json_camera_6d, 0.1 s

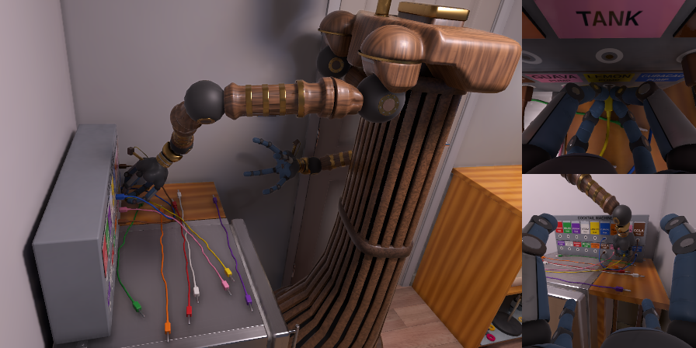R 1 -34 1511, -82 1 -57, -54 31 78, 195, tips 0 -110 179, 109 0 179, 0 109 179, -109 0 179. L -489 78 1377, -73 67 14, -63 -74 23, 15, tips 0 15 177, 13 0 176, 2 -20 178, -19 2 178. Base. Camera 810, 10 -89 -45
{"right": {"position": [0.001, -0.034, 1.511], "rotation": [-0.183, -0.952, 0.247, -0.544, 0.307, 0.781], "gripper": 0.195, "thumb": [0.000, -0.110, 0.179], "index": [0.109, 0.000, 0.179], "middle": [0.000, 0.109, 0.179], "ring": [-0.109, 0.000, 0.179]}, "left": {"position": [-0.489, 0.078, 1.377], "rotation": [-0.262, -0.081, -0.962, -0.632, -0.739, 0.234], "gripper": 0.015, "thumb": [0.000, 0.015, 0.177], "index": [0.013, 0.000, 0.176], "middle": [0.002, -0.020, 0.178], "ring": [-0.019, 0.002, 0.178]}, "base": [0.000, 0.000, 0.000]}

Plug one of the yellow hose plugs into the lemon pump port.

{"right": {"position": [0.001, -0.034, 1.511], "rotation": [-0.182, -0.952, 0.247, -0.544, 0.307, 0.781], "gripper": 0.195, "thumb": [0.000, -0.110, 0.179], "index": [0.109, 0.000, 0.179], "middle": [0.000, 0.109, 0.179], "ring": [-0.109, 0.000, 0.179]}, "left": {"position": [-0.491, 0.080, 1.378], "rotation": [-0.260, -0.083, -0.962, -0.631, -0.740, 0.234], "gripper": 0.000, "thumb": [0.000, 0.002, 0.169], "index": [-0.006, 0.000, 0.163], "middle": [0.000, 0.004, 0.164], "ring": [0.004, 0.000, 0.164]}, "base": [0.000, 0.000, 0.000]}
